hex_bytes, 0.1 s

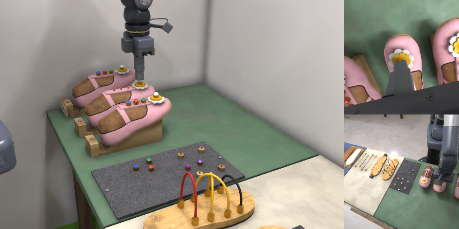R -86 358 979, 2 100 1, 48 0 -88, 0. Camera 508, 1 44 90, 100 -2 0

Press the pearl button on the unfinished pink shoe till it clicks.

8088077DC800800800D16
